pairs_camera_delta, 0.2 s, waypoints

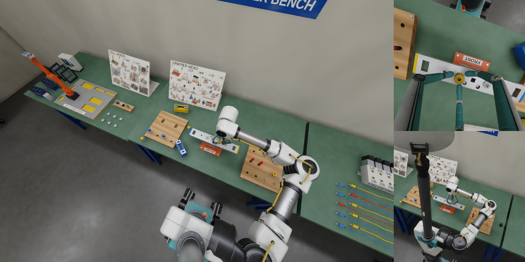R 147 66 933, 0 47 89, -80 -53 28, 32, tips 0 -22 199, 20 11 200, -20 11 200. Base. Camera 973, 0 -47 -88

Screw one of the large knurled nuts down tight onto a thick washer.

position x=+0 y=+0 z=+0 rotation rx=-0.1 ry=-16.8 rz=-31.9 grip=+1 thumb thumb_x=+0 thumb_y=+0 thumb_z=+0 index index_x=+0 index_y=+0 index_z=+0 middle middle_x=+1 middle_y=+0 middle_z=+0 | base forward=+0 left=+0 turn_left=+0.0
